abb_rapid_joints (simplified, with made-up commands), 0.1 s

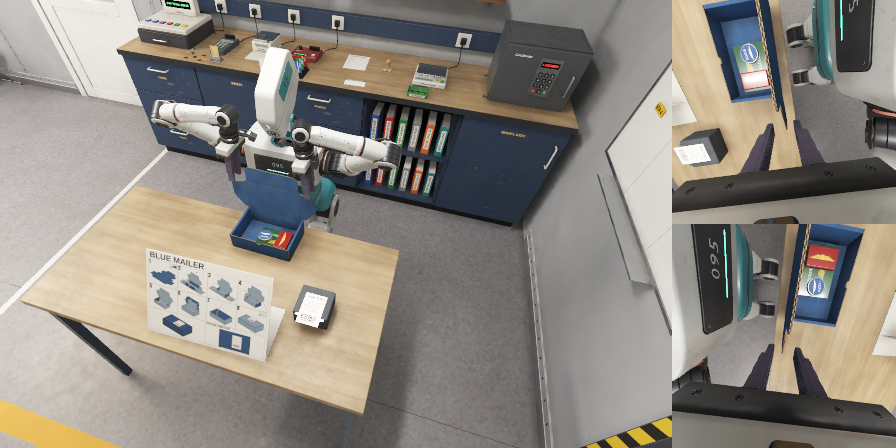R joints 141 34 -87 112 -39 106 -4, 262 -131 1043, 2 -9 -100, 100 -3 2, 36. L joints 145 42 -92 114 -40 108 -14, 270 177 1043, 2 9 -100, -100 3 -2, 36. Torso joints 193. Base. Camera 1180 508 1952, -65 -16 -75, -27 96 3
T_ROB_R: MoveAbsJ [141.3,33.9,-87.2,111.9,-39.4,105.7,-4.0], v10, fine, tool0;
T_ROB_R: g_MoveTo 35.6;
T_ROB_L: MoveAbsJ [144.6,42.1,-92.0,114.0,-40.2,108.1,-14.4], v10, fine, tool0;
T_ROB_L: g_MoveTo 35.8;
Set_torso [193.2];
Set_base [0.0,0.0,0.0];

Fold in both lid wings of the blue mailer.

T_ROB_R: MoveAbsJ [139.8,34.5,-87.8,115.1,-40.7,103.3,-2.8], v150, fine, tool0;
T_ROB_L: MoveAbsJ [142.9,43.2,-92.5,117.3,-41.8,105.9,-13.6], v150, fine, tool0;
